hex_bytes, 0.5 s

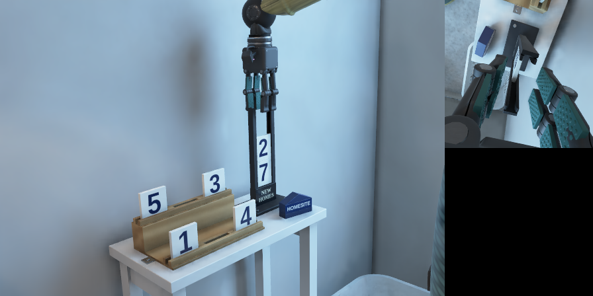R 93 179 1205, -1 100 -1, -68 0 73, 39. Camera 459, -1 24 97, 100 5 0

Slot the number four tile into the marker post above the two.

ADC67368C800800800A5B
